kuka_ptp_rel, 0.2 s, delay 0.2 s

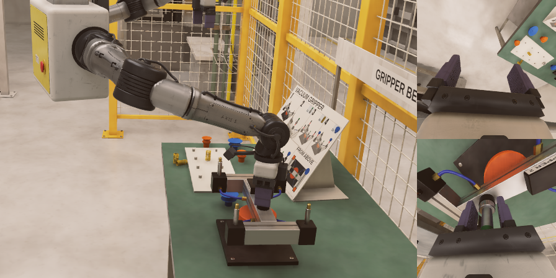R joints 68 99 -88 85 95 -71 -154, 305 -720 152, 0 0 -100, 66 75 0, 40. L joints 96 35 -69 77 90 -115 43, 596 245 429, 0 0 -100, 0 -100 0, 94. Torso joints 367. Camera -401 -1733 740, 44 83 -34, 89 -45 6

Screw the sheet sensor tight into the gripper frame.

R: GRIP(0.0)
